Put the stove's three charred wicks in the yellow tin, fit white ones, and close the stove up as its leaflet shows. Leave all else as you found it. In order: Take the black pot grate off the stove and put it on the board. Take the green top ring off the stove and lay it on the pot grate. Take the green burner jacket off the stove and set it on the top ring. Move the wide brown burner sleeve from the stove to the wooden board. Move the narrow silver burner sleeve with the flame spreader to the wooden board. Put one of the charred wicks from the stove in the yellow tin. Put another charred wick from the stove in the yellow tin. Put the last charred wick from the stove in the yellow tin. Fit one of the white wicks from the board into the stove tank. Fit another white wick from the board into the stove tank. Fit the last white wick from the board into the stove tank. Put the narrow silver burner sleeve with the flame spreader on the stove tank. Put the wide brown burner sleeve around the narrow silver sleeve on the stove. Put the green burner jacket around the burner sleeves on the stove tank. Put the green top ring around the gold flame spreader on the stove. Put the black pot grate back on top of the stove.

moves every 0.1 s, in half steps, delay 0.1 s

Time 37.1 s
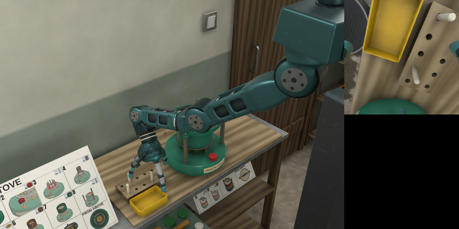C533 R474730498500600500453500588148t500416653i573542653m427542653e519652479

hold
R493498499496498507500
R483494497490494516500
R472488497485488527500
R458478500482482541500
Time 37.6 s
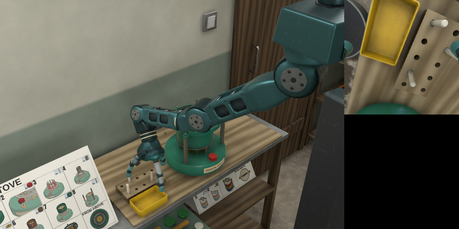C533 R472729498492600495450501587148t500416653i573542653m427542653e519652480

R452470506485476550500
R451464510491472552500
R452460515500468551500
R458458517507464549500
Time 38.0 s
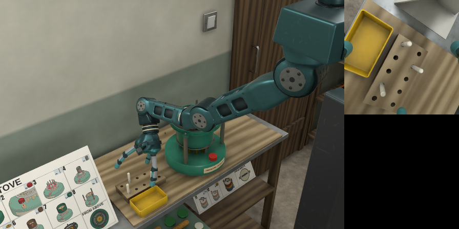C533 R459721499456588481435484574148t500416653i573542653m427542653e523654483

R465458519514460545500
R470460519522460541500
R476460516524458538500
R483458511527456535500
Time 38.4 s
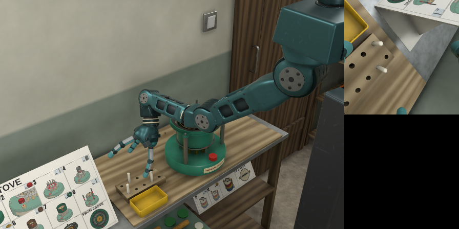C533 R452712503438574475426453548148t500416653i573542653m427542653e525656483

R487458510529456534500
R493458507529454531500
R500460506531454528500
R504462504531454525500
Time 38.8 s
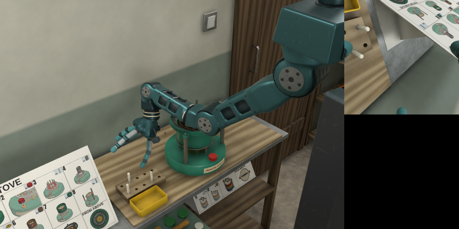C533 R450703504431565469428432515148t500416653i573542653m427542653e527658482

R511464503531452522500
R516464501531450520500
R521468501534452517500
R525470503535452515500
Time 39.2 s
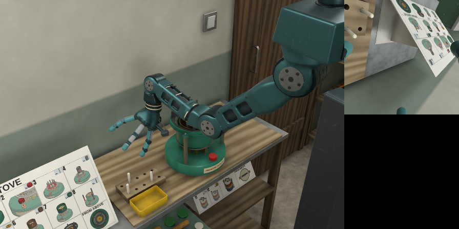C533 R454695505435564459445423468148t500416653i573542653m427542653e530661481

R533474504535450510500
R538474507537450508500
R544476507537452505500
R547478510538452501500
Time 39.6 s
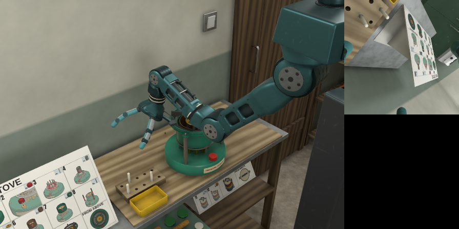C533 R462689506446571455468434432148t500416653i573542653m427542653e532663480

R550478512540452497500
R555480515540452494500
R561480518540452491500
R565478522540454488500
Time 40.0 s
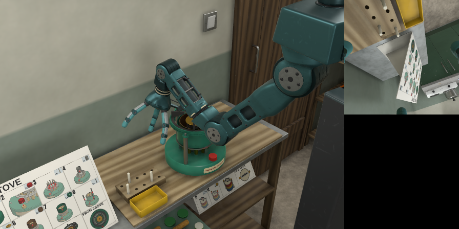C533 R474685509464586463495458409148t500416653i573542653m427542653e535666478

R569476524539456486500
R572476523541458481500
R574472525541458478500
R578470526538460476500
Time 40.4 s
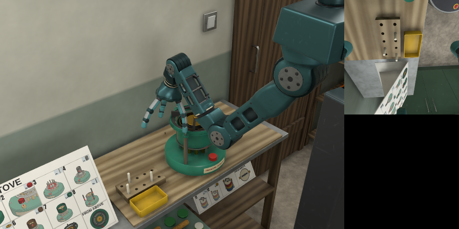C533 R490680515484597483522486403148t500416653i573542653m427542653e537668476

R571472522534468477500
R555478515524478481500
R533488507513486487500
R513496504
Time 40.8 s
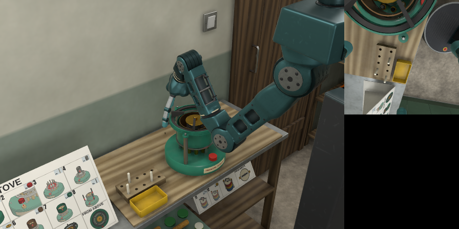C533 R503675519499600500538500408148t500416653i573542653m427542653e539670475

hold
hold
hold
Rt500498499i502501499m498501499
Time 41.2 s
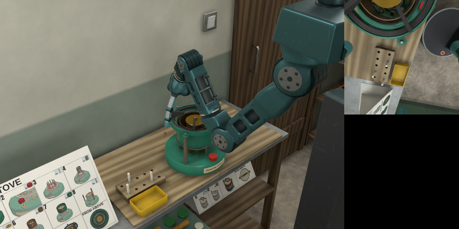C533 R503675520500600500539500408148t500416653i573542653m427542653e539669475

Rt500491495i508505495m492505495
Rt500483489i515509490m485509490
Rt500478485i519511487m481511487
Rt500484487i515509488m485509488
hold
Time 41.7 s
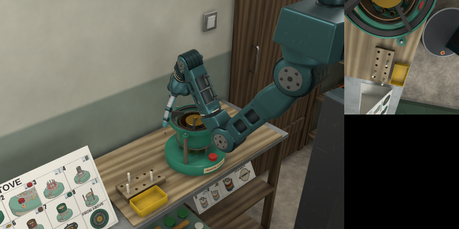C533 R503675520500600500539500408148t500397640i588551643m412551643e539669475

hold
hold
hold
Ri502501499m498501499 B503500494
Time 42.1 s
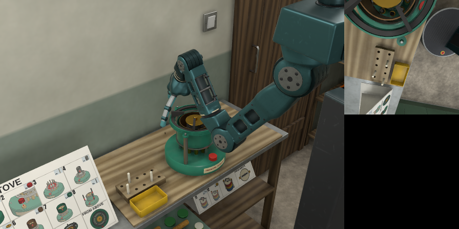C533 R503675520500600500539500408148t500392635i593554638m407554638e539669475

B512500479
R501500501 B523499461
R500502508 B531499447
B533498442
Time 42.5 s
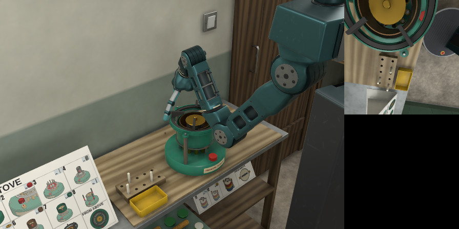C533 R508674530500600500531501405148t500392635i595555637m405555637e540669482

R500504510 B531498445
B525499457
B515500477
R501494487
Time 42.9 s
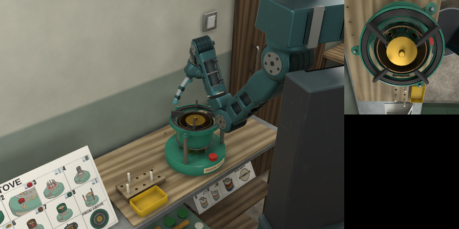C533 R519676554500600499517499401148t500392635i595555637m405555637e545669500

hold
R497498493
R497500501
hold
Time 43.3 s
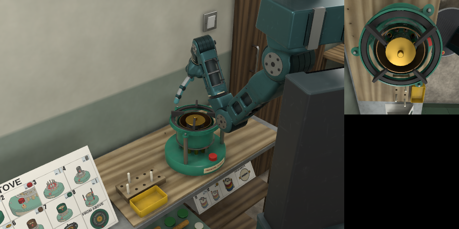C533 R519675552500600500517500401148t500392635i595555637m405555637e545669502

hold
hold
hold
hold
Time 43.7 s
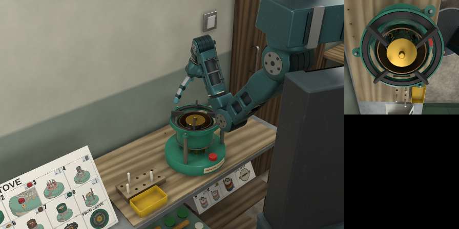C533 R520675553500600500517500401148t500392635i595555637m405555637e545669502

hold
R499514509500510500500t500506505i494497503m506497503
R497528517500520500500t500511509i489494507m511494507
R496538518500528500500t500512510i489494508m511494508
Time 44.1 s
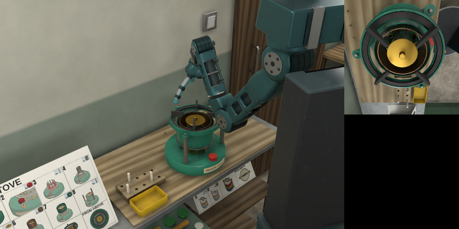C533 R519677554500600500512500401148t500394637i592553639m408553639e545670502

R494542517501530498500t500501500i497498502m503498502
R496544514501528498500t500510505i484491508m516491508
R497538512502522501500t500501501i498499502m502499502
R499524506502512501500t500501502
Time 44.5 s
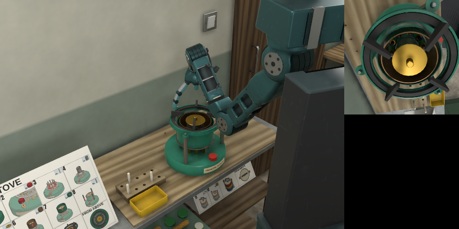C533 R518687558500600500490500401148t500406645i578545648m422545648e546671499

Ri502501499m498501499
Rt500511504i485491506m515491506
R500498500500500500500t500502501i501500499m499500499
R500500500
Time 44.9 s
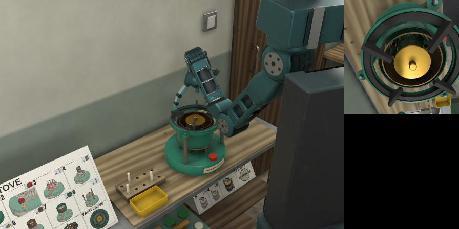C533 R518688558500600500488500401148t500408647i575543649m425543649e546672498

R501510503
R501522503500502500500
R502530501
R500532500t500499500
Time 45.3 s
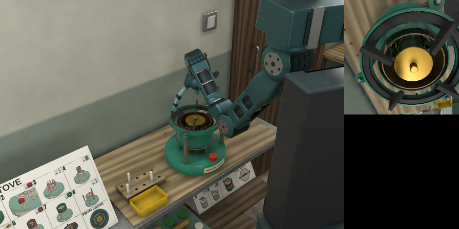C533 R518692558500600500487500401148t500405646i582547646m418547646e547673497

R500526500
R500516500
R500508500
hold
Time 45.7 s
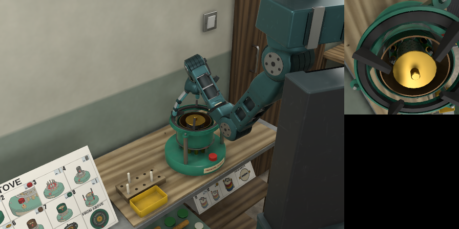C533 R518696558500600500487500401148t500404646i582547646m418547646e548674495

hold
Rt500501501i494497505m506497505
Rt500511506i486492507m514492507
Rt500514507
Rt500527510
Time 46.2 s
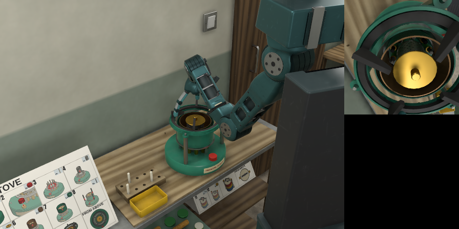C533 R518696558500600500487500401148t500413651i572542652m428542652e548674495

Rt500527509
R500500500t500528507m502499500
Rt500528505m504498500
Rt500528505i497499500m506497501
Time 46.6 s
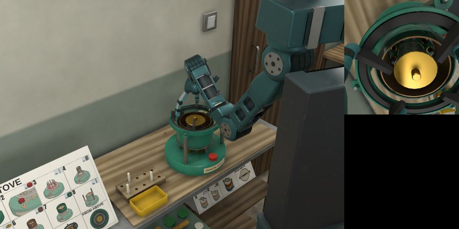C533 R518696559500600501487501401141t500425657i570540652m430541652e548674495

Rt500529505i496498501m508495502
Ri494497501m510494503
Ri493496501m512493503
Rt500529504i492495501m513492504
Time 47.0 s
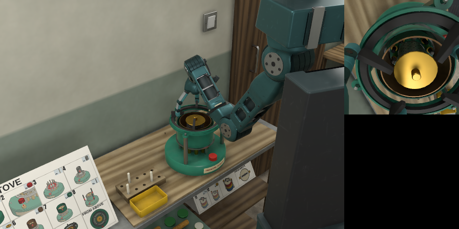C533 R518696559500600502487502401141t500424657i569540652m430540652e548674495

R501500498
R501484498
R502466501496502500500
R512454507497504501500
R530456516497506501500
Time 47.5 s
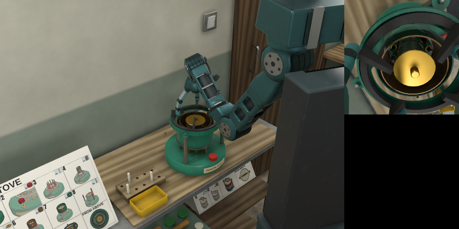C533 R519692559500600501486501401140t500425657i569540651m430540652e547672497

R557464530498508499500
R580478542500510500500
R593490548500510500500
R595498549498510499500
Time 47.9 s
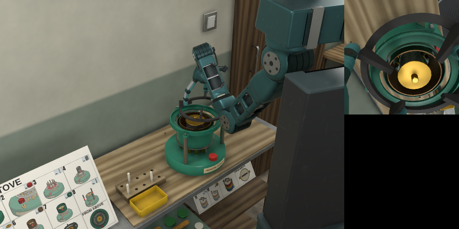C533 R529686564500600500481500402140t500425657i569540651m430540652e550671502

R595504549498512499500
R595508549500512500500
R593510547500512500500
R593514547500510500500
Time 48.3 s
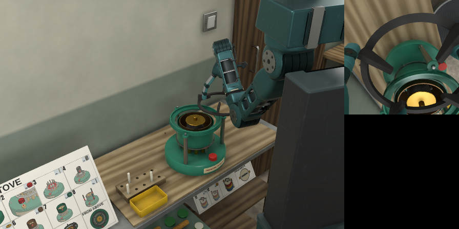C533 R552688576500600500472500404140t500425657i569540651m431540652e561669509

R591524546500510500500
R588536544500512500500
R580548542501512498500
R571560537501512498500
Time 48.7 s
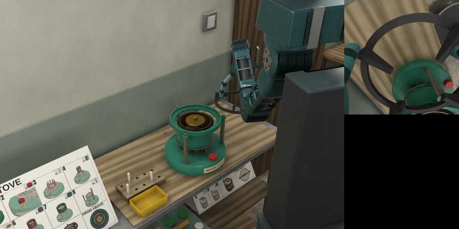C533 R569693585500600499465499406140t500425657i569540651m431540652e568668512

R559576529501510498500
R546588524500510500500
R531596514500512500500
R518600509503512499500
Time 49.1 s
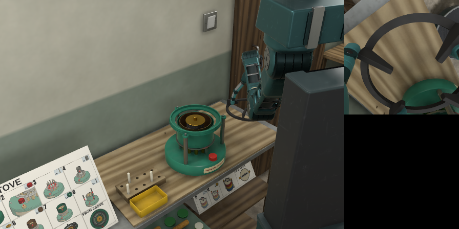C533 R584712592500600498457499410140t500425657i569540651m431540652e574667513

R507604504503510499500
R500602500501510498500
R497590498501510498500
R496578500500508500500
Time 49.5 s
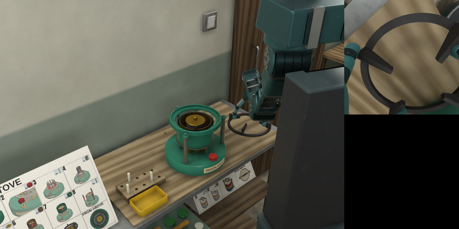C533 R586734593500600499449499414140t500425657i569540651m431540652e574667513

R497554501
R497530501502502501500
R498512499
hold
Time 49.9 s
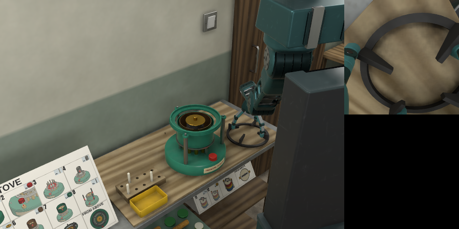C533 R585744594500600500446500416140t500425657i569540651m431540652e574665516

hold
hold
Rt500522504i499500501m501499500
Rt500507502m501500500
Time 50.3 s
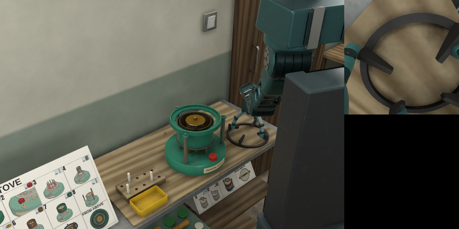C533 R585744593501600501446502416140t500424657i569540651m431540652e573665515

R498502499t500499500i501500500m499500500
R498496499t500499500
R498476499t500499499i502501499m498501500
R500450500497498501500t500499499i502501499m498501500
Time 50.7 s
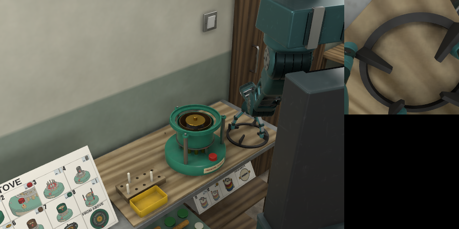C533 R585742593500600500446500416144t500421656i570541651m429541652e573666515

R498422499498492499500t500494496i506504499m494504498
R496404495498486499500t500491495i508504498
R485396491499482502500i505503499
R474398484499482502500
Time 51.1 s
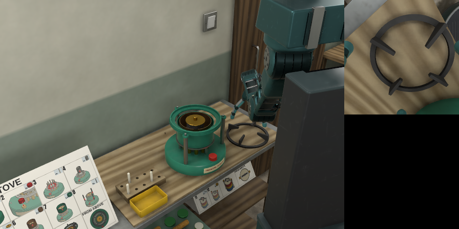C533 R584723592501600500454500411148t500414652i577545649m424544650e573669511

R461404476497482501500t500498499
R447414468497482501500
R435426460499480502500t500499499
R425438454497480501500
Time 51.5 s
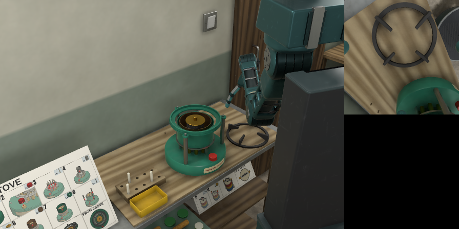C533 R574704586500600501467501406148t500412651i578545649m423544650e570671508

R417450447497482501500
R413458447498482499500i499500501
R411468446497482501500
R410474445497482501500
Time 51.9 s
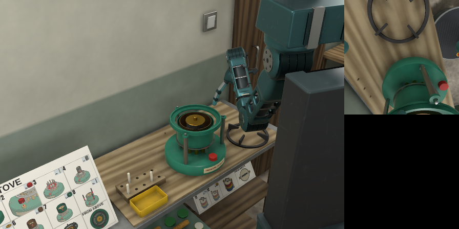C533 R556695575501600500480500402148t500412650i577545650m423544650e563673503

R408480444497482501500
R408484444497482501500
R408486444499480502500
R408490444499480502500
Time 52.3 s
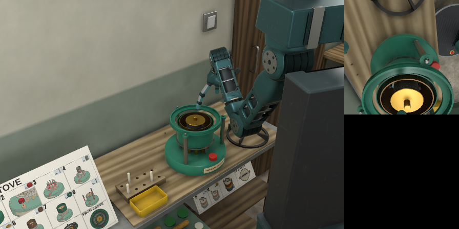C533 R536691563501600500494500400148t500412650i577544650m423544650e556674498

R411496446497482501500
R418502450497484501500
R440516463497486501500
R464526478499490502500
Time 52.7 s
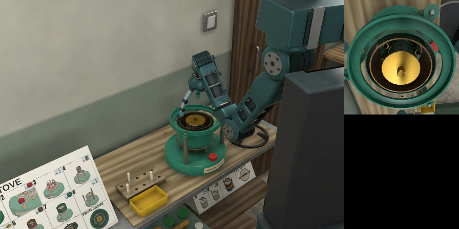C533 R520691553501600499505499400148t500412650i577544650m423544650e550675494

R485518491
R497506498499498502500
hold
hold
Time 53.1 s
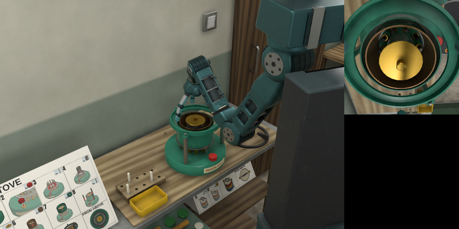C533 R517694551500600498509498400148t500412650i577544650m423544650e550676492

R500520500
R501536498
R501540498
R500530500
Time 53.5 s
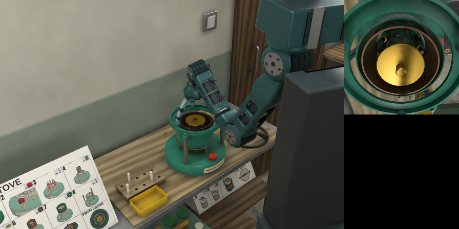C533 R517700551500600498509498400148t500412650i577544650m423544650e552677489

R501518498
R501508498
R500506500498500499500
hold
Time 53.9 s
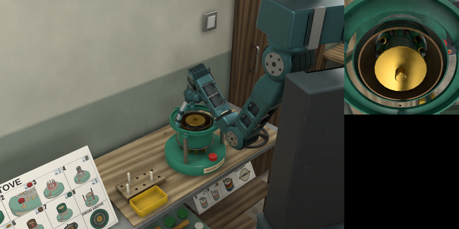C533 R517701551500600499509499400148t500411650i577545650m423545650e552678488

Rt500492495i506504496m494504496
Rt500480487i514508491m486508491
Rt500476483i517510488m483510488
Rt500482487i517510488m483510488
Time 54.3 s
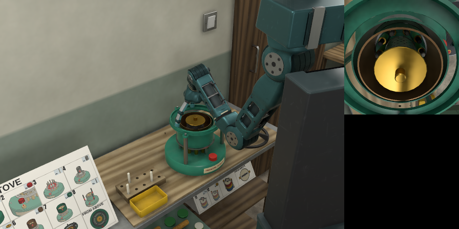C533 R517702551500600499509499400148t500405645i580546648m420546648e552678488

Rt500482487
Rt500479487
Rt500478487
hold
hold
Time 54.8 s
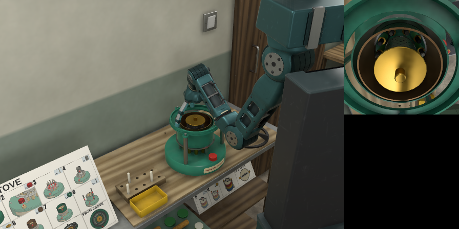C533 R517702551500600499509498400148t500405645i580546649m420546648e552678488

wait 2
R499494502
R499482502
R501466503502504501500
R505458503502506501500
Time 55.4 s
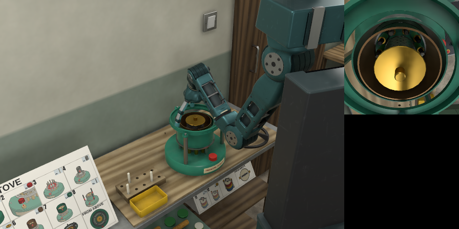C533 R517701551501600498509498400148t500404645i579546649m420546648e552677489

R520456513502510501500
R540462522500512500500
R566470538500514500500
R586482548500514500500
